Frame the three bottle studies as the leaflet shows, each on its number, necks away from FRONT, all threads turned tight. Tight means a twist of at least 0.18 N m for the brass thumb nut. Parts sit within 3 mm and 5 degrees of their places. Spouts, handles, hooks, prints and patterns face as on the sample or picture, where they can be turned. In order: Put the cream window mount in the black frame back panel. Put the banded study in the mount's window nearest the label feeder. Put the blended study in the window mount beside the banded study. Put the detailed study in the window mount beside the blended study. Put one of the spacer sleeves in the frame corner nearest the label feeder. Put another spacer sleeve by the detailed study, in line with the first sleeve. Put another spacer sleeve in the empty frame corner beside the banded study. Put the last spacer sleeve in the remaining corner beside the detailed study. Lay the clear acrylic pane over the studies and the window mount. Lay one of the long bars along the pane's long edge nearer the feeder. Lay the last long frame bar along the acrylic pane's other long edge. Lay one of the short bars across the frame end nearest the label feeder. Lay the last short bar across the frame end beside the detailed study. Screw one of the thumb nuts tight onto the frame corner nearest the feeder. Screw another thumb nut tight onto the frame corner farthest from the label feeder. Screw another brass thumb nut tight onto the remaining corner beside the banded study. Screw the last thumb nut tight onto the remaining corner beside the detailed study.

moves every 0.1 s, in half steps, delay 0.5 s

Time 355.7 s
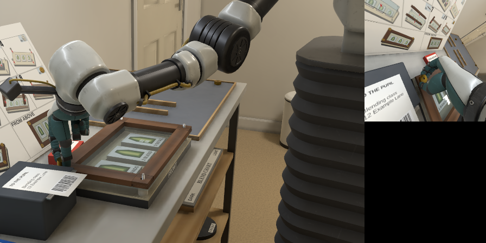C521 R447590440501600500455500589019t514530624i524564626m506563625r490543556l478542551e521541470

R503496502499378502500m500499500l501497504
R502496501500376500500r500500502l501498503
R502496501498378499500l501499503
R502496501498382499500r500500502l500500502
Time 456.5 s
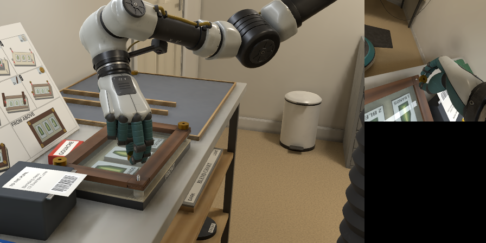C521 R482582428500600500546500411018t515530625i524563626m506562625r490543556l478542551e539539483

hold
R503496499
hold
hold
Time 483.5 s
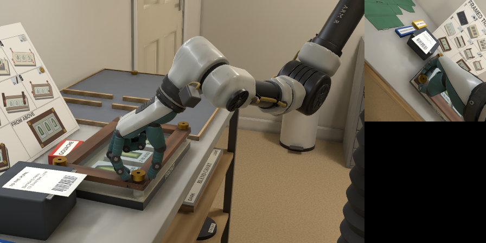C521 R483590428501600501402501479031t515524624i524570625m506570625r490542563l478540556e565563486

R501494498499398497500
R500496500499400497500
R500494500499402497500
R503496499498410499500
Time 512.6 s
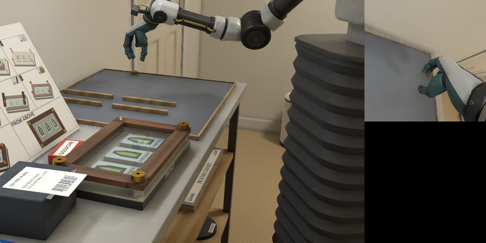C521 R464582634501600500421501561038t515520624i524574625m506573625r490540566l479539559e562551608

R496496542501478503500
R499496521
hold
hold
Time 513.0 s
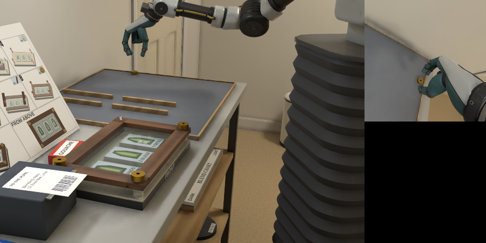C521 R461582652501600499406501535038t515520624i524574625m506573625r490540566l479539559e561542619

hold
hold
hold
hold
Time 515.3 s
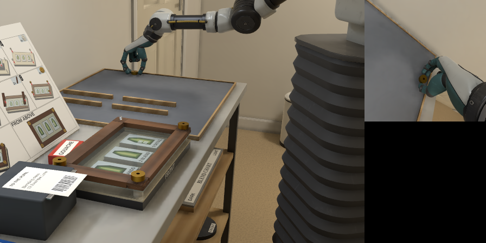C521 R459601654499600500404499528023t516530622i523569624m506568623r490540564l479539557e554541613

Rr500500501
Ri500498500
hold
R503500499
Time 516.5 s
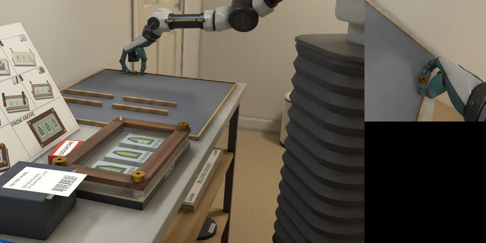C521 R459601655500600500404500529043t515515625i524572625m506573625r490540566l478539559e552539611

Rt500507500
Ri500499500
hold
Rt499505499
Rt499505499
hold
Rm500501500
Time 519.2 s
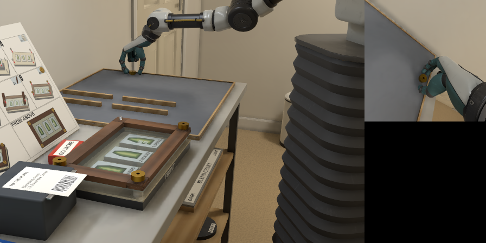C521 R458601655500600500404500529037t515522624i524573625m506573625r490540566l478539559e552539611

R504418498
R508428502
R513454510
R519478516
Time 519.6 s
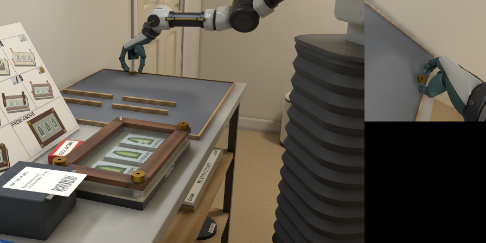C521 R458594655501600500404500529038t515521624i524574625m506574625r490540566l478539559e554540614

R516494509
hold
hold
hold
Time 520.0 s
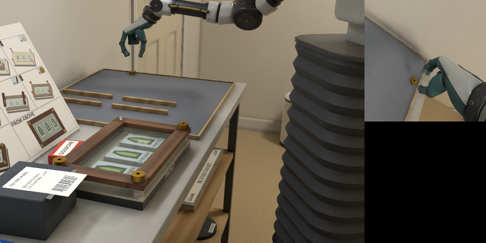C521 R460583656501600500404500529038t515521624i524574625m506574625r490540566l478539559e557538619

hold
hold
hold
R499512495
R494530490
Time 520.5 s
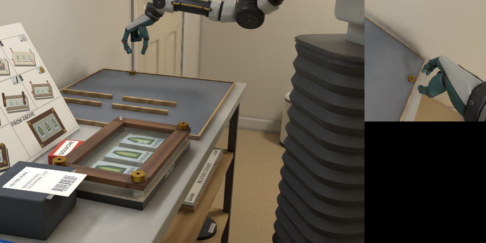C521 R461582657501600500404501529038t515521624i524574625m506574625r490540566l478539559e559538621

R489552484499498502500
R486560485
R491560488
R497548494
R504536498
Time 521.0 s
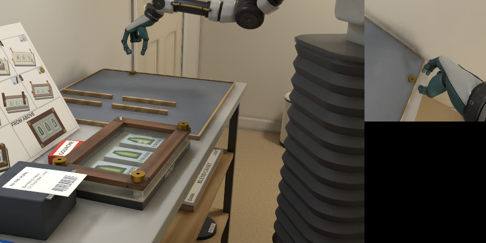C521 R460586656501600500404501529038t515521624i524574625m506574625r490540566l478539559e558539619

R504526498
R505514499
R504502498
hold
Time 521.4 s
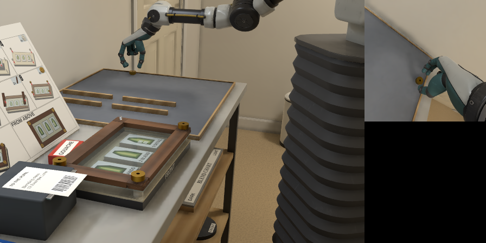C521 R458597654500600500404500528038t515521624i524574625m506574625r490540566l478539559e553539613

Rt501503500i500499500m500499500
Rt501507499i500497500m500497499r500501498l501500499
Rt501512498i499495499m500495498r500500497l501501497
Rm500495499r500500497
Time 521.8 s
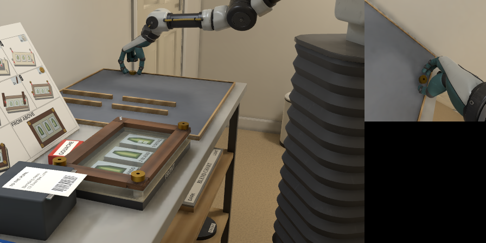C521 R458601655500600500404500528038t515521624i524574625m506573625r490540566l478539559e551539611

Rt500503500i500498500m500499500r500500497l501500497
Rt499490502i501504501m500504502r500500502l500500502
Rr500500502l500500502
Rt500490501i501505501r500501503l500500502
R504498498t500503500i500496500m500496500r500500502l500499502
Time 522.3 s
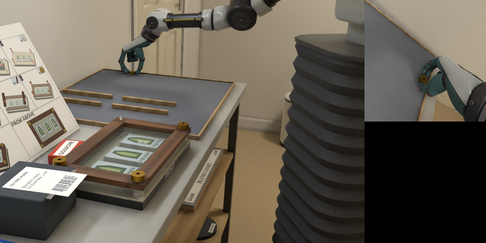C521 R457601654500600500404500528023t516531622i523570624m506568624r490540563l479540556e551539611

R501498498t500504500
R498498499501500498500m500495500
Rt500504500i500495500m500495500
Rt500504500i500496500m500495500
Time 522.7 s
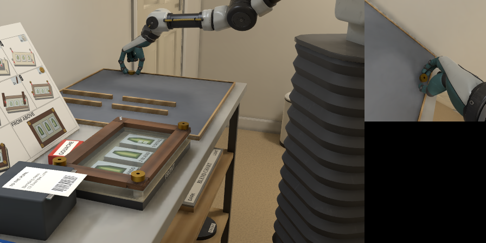C521 R458601654500600500404500528035t515522624i524574625m506572625r490541565l479540558e551539611

Rt500504500i500496500m500495500
Rt500504500i500495500m500495500
Rt500501500i500495500m501500500
Ri500495500m500501500
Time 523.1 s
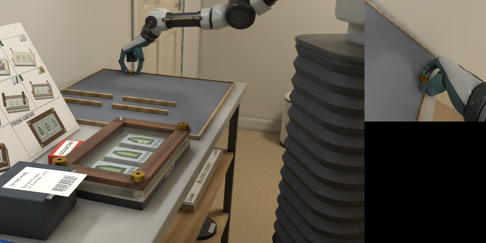C521 R457601655500600500404500528025t515526624i524567625m506565625r490540566l479539560e549537610

Rt500504499i499499499m500498499
Rt501509498i499498499m500495499r500500499l500501499
Rt501513497i499496499m500493498r500500497l501500497
Rt501514497i499495499l501500497
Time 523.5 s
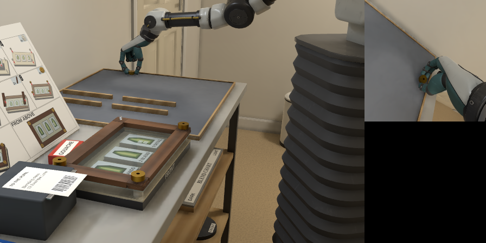C521 R457601655500600500404500528021t515527625i524562626m507563626r490540566l479539560e549537610

Rr500500497l501500497
Rr500500497l501500497
Rt501512497
Rr500500497l500500498
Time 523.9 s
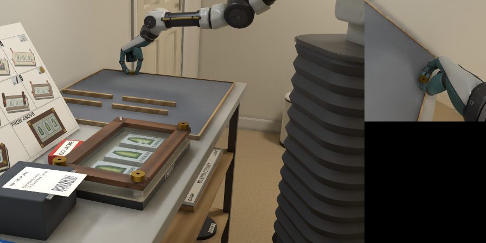C521 R457601655500600500404500528019t515528624i524562625m507562625r490540565l479539558e549537610

R505486499
R505466499r499500497l500501498
R503436499t501510498r499501498
R504410498t501508498i500497499m499495498
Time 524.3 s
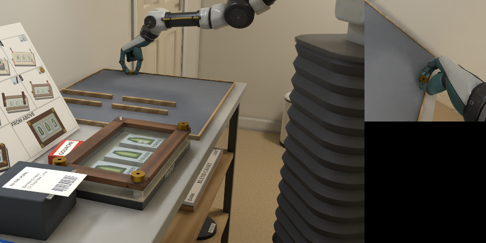C521 R457601655500600500404500528019t515529625i523562625m507562626r491540561l480539555e549537610

R506408494501496503500r500501499l500501499
R508424482500486500500t500509498r500501499
R508450470500476500500t500510498i499496499l500501499
R507472460500466500500t500511497i499495499m500494498r500501499l500501499
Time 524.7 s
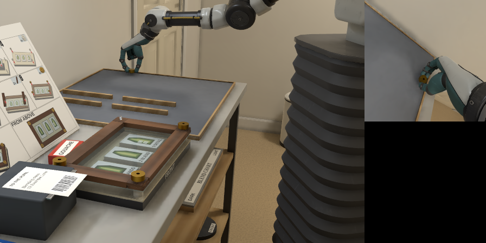C521 R457596655501600500404501528019t515529625i523562625m507562626r490540558l479540552e551538612

R510490455500462500500r500501499
R510494452498460499500i499495498r500501499
R511496453498460499500t501512497m500493497r499502499
R511494453499458502500
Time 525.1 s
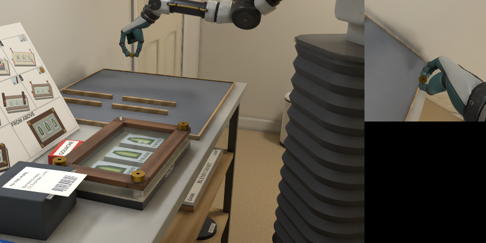C521 R458581651500600501402500518019t515529625i524562625m506562626r490541557l478541551e556538618

R512494452499458502500
R511494451500460500500
R511496451498460499500
R511496451498460499500
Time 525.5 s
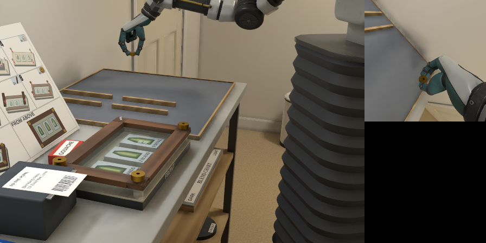C521 R459581642500600500400500490018t515529624i524562625m506562626r490543556l478542551e558539620

R510496452500458500500
R510494452500458500500
R510494452500458500500
R512494452498460499500
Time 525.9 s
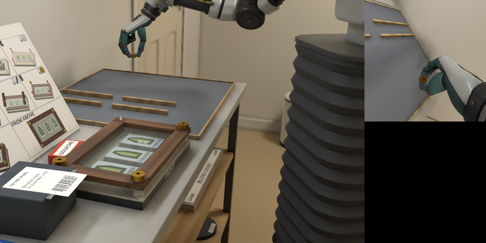C521 R461581634500600501406500467018t515529624i524562625m506562626r489543556l478542551e559539620

R511496451500460500500
R511496453500460500500
R510494452500460500500
R512494452498460499500
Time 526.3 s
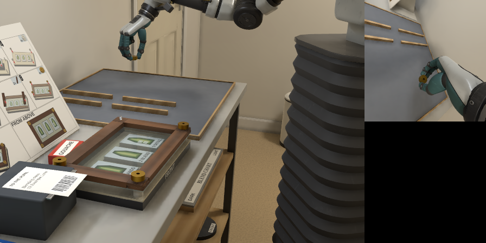C521 R462581625500600501419500442018t515529624i524562625m506562626r489543556l478542551e556538618

R511494451500458500500
R512496452500460500500
R510496452500460500500
R511494453500460500500
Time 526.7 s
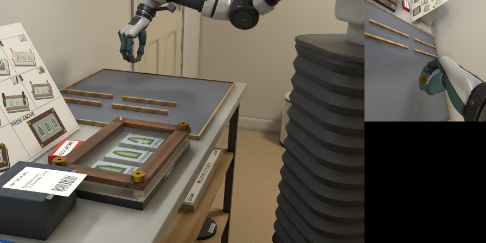C521 R464581615500600500441500420018t515529624i524562625m506562626r489543556l478542551e552538614

R510494455500462500500
R510496459500466500500
R508496470500476500500
R506496485500488500500
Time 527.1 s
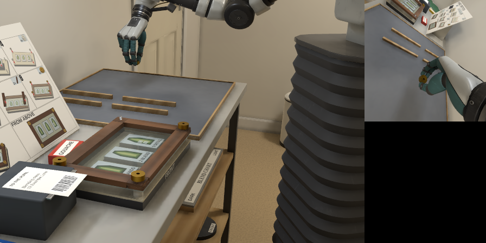C521 R465581607500600500462500408018t515529624i524562625m506562626r489543556l478542551e548537608

hold
hold
B500501501
B500506509
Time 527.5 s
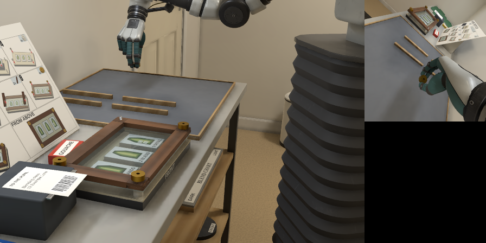C521 R466581599500600500484500401018t515529624i524562625m506562626r489543556l478542551e543535602

B500517524
B500530542
B500541556
B500548566
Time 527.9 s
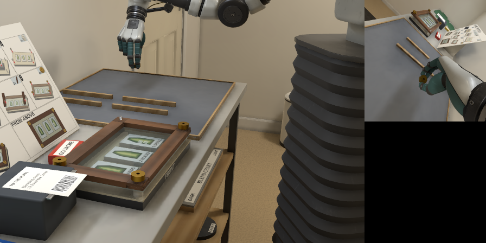C521 R466581598500600500486500401018t515529624i524562625m506562626r489543556l478542551e543535602

B499552571
R505494503 B499550570
B499545563
B499537552
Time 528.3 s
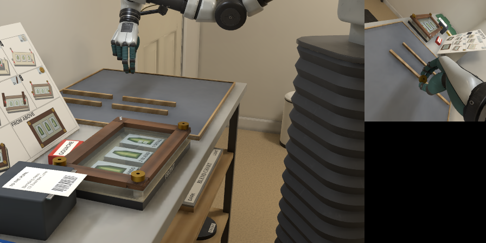C521 R462581573500600499496499400018t515529624i524562625m506562626r489543556l478542551e538535583

B499527537
B500513520
hold
hold
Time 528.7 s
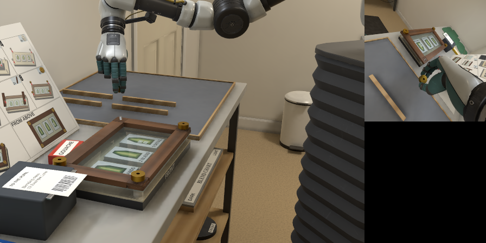C521 R462580520500600500515500401018t515529624i524562625m506562626r489543556l478542551e535535547

hold
hold
hold
hold
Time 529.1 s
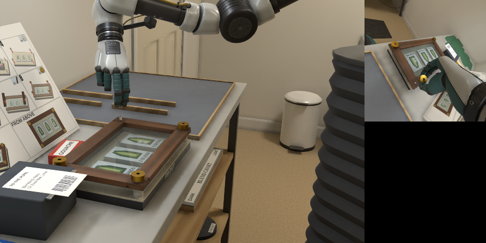C521 R465580503500600500522500402018t515529624i524562625m506562626r489543556l478542551e535535533

hold
hold
hold
hold
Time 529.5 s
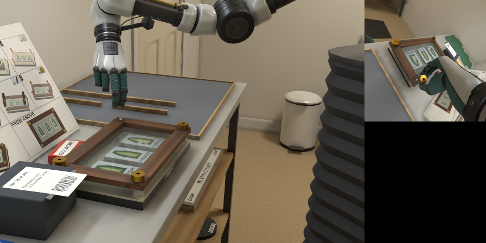C521 R464581503500600500522500402018t515529624i524562625m506562626r489543556l478542551e535535534

Rt500512497m500493497
hold
hold
hold
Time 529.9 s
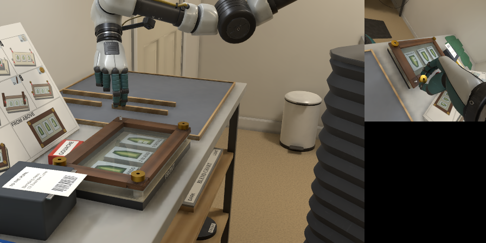C521 R465581503500600500522500402018t515529624i524562625m506562626r489543556l478542551e535535534

hold
R504498500
R508508502
R510520503500502500500
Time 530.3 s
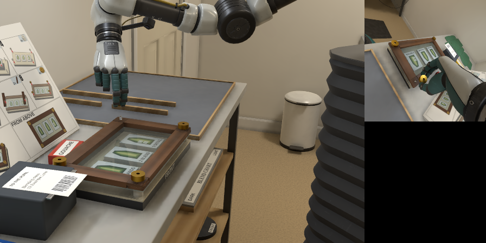C521 R465581503500600500522500402018t515529625i524562625m506562625r489543556l478542551e535535534

R510526503
R506522501
R505512499
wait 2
R504496500
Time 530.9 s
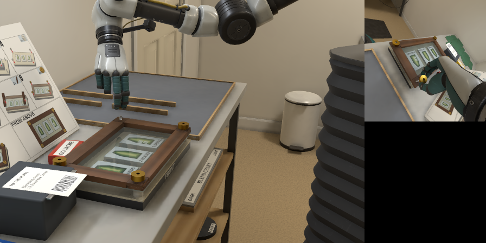C521 R465584504500600500521500402018t515529625i524562625m506562625r489543556l478542551e536536534

hold
hold
hold
R503500499
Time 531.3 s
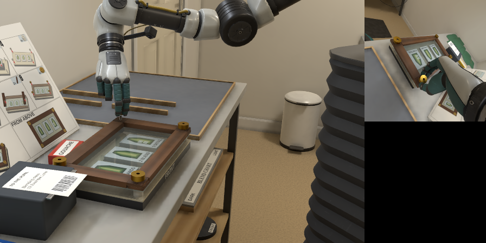C521 R466587504500600500521500402018t515529625i524562625m506562625r489543556l478542551e536537534

R502504501
R503510499
R504510500
Ri500496500m500492497
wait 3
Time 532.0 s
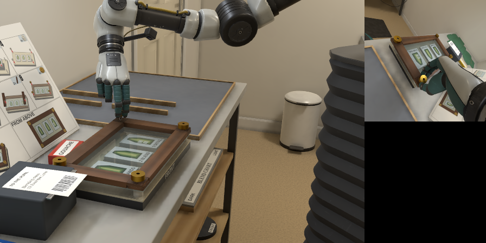C521 R465588504500600500521500402018t514529624i524562625m506562625r489543556l478542551e536537534

hold
hold
hold
R504498500502502501500
R504498500502510501500
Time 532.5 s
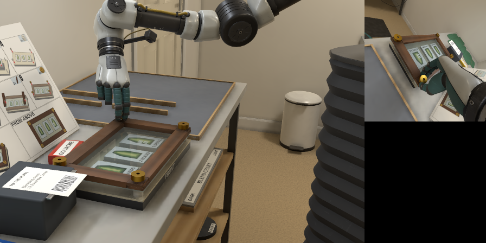C521 R466589504500600500521500402018t514529624i524562626m507562626r489543556l478542551e536537533

R503498502502536501500t502512497i499496498m499492496
R503498502500562500500
R503498502500582500500
R504496500500594500500
R504496500500602500500
R504496500499606502500
R504496500499606502500
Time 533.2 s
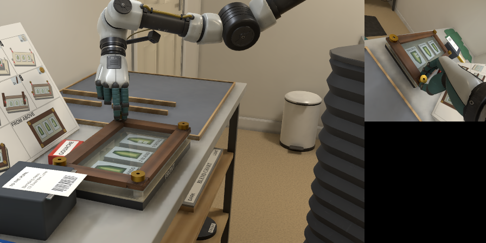C521 R466589504500600501500501400018t514530624i524562625m506563625r489543556l478542551e541543539

R504496498499610502500t502510497i499494498
R504496498500616500500
R504496498500620500500
R503496499502624501500
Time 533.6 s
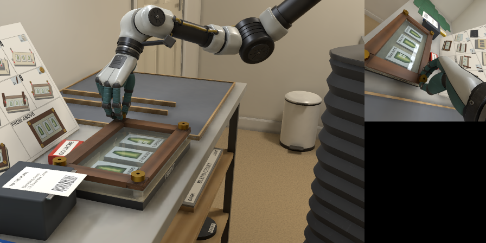C521 R466589504501600501439501421018t514530624i524563625m506563625r489543556l478542551e553553549

R503496499502624501500
R503496499502624501500
R503496499502622501500
R501496498503622499500
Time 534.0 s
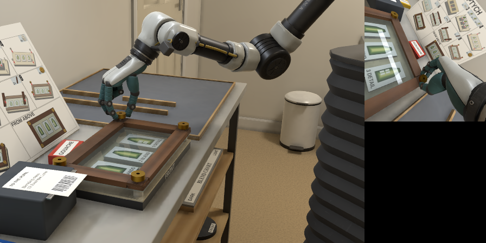C521 R466589504501600499401501484018t515530624i525563625m506563625r489543556l478542551e561562537

R501496498503618499500
R503494499502610501500
R503494499502578501500
R503494499500538500500
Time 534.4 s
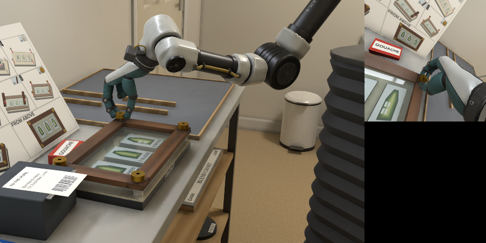C521 R466589504500600499429501570017t515529624i525562625m506561624r489543556l478542551e559559516

R503494499500510500500
hold
hold
R503496499500498500500t502508499i499497500m500496499
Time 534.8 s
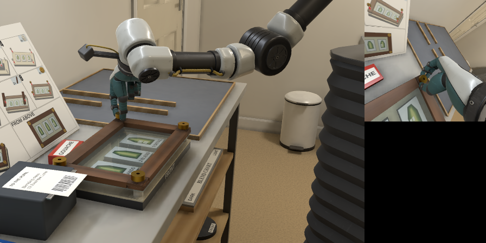C521 R466589504500600500482500598017t514529624i525562625m506561624r489543556l478542551e548546503

R503496499500490500500t500502500i500499500m500499500
R503496499500458500500t500498500i500501500m500501500
R502496501499422502500t500496499i500503499m500503499
R502496501499394502500t500495499i500506499m500506499r500499501l500500501
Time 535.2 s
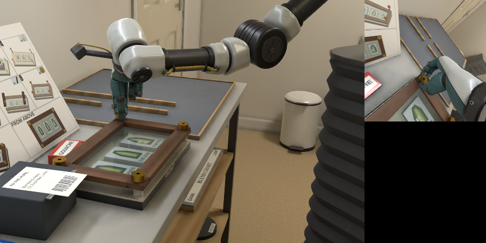C521 R466589504500600500486500599017t514529624i525562625m506561624r489543556l478542551e547544503

R504496500500382500500t500495500i499506500m500507500r500498504l500498504
R504498500500378500500t500498501r500499503l500499503
R503498499500378500500m501502501r500499506l501498505
R503496499499376502500t501501500l501500503
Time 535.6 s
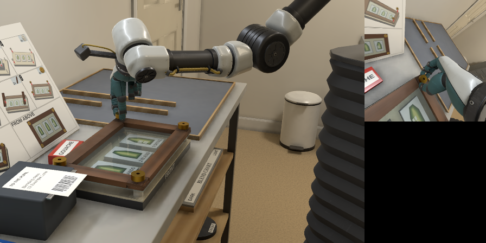C521 R466589504500600500453500588023t514526624i525564625m506564625r489543556l478542551e552551507

R503496499499378502500r500500504l500500503
R503496499500378500500r500500502l500500502
R501496498498382499500r500500502
R501496498498388499500l501500501
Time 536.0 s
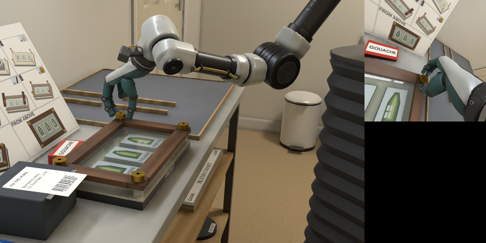C521 R466589504501600500407501536032t514523625i524569625m506570625r490542560l478540555e561562523

R502496501498394499500l501500501
R503496499498398499500r500499501
R500496500498398499500
R500496500498400499500
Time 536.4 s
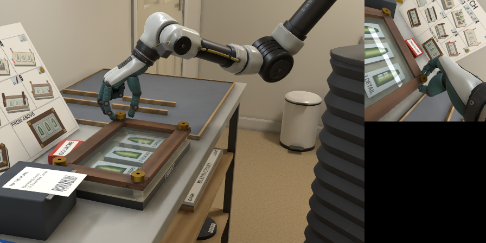C521 R466589504500600501410501456031t515524624i524569625m507570625r490541564l478540558e560559543

R501494498498408499500
R504494498498414499500
R504494498498434499500
R505494499500464500500
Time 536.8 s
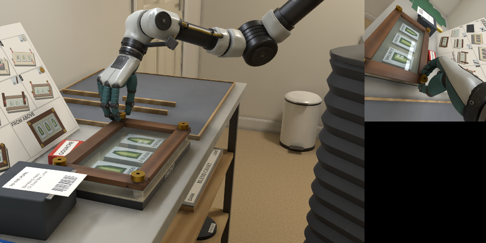C521 R466589504500600501468501405031t515524624i524569625m507570625r490540566l479540559e549550547

hold
hold
hold
R502496501500502500500t500505500i500496500m500495500
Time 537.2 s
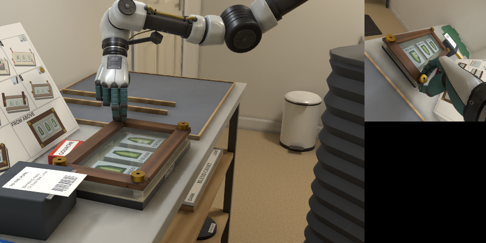C521 R465589504500600500519500402031t515524624i524569625m507570625r490540566l479540559e537538535

R503496499
R503494499500504500500i500496500m500495500
R504494500500504500500t500504500i500496500m500496500
R504496500500508500500t500507498m500496498
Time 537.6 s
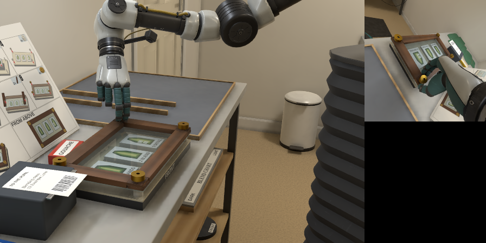C521 R466589504500600500521500402031t515524624i524569625m507570625r490540566l479540559e536537533

R504496500500518500500t502522492i498491497m499489495r500500498l500500498
R502496501502546501500t504533485i497485494m499483492r500500497
R503496499502572501500t504531487i498486495m499484493l501500497
R503494499499590502500t503526490i498487496m499485494r500500497
